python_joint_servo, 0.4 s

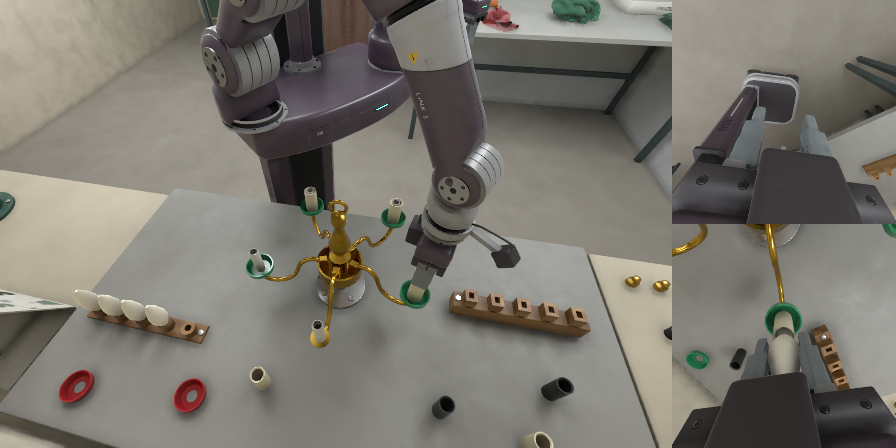R joints -12 38 20 90 -1 34 167, 468 -105 202, -3 -1 -100, -43 90 0, 33. L joints 87 -19 37 124 0 38 0, 73 412 330, 0 0 -100, 100 -5 0, 42. Torso joints 830. Base. Camera 612 -390 670, -53 37 -76, 60 80 -3
right.servo_j([-0.205, 0.663, 0.352, 1.567, -0.009, 0.594, 2.912])
right.gripper.move(0.033)
left.servo_j([1.514, -0.326, 0.647, 2.168, -0.004, 0.656, 0.007])
left.gripper.move(0.042)
torso.move(0.830)
base.move(0.000, 0.000, 0.000)

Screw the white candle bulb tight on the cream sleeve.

right.servo_j([-0.204, 0.665, 0.350, 1.564, -0.006, 0.602, 2.877])
right.gripper.move(0.046)
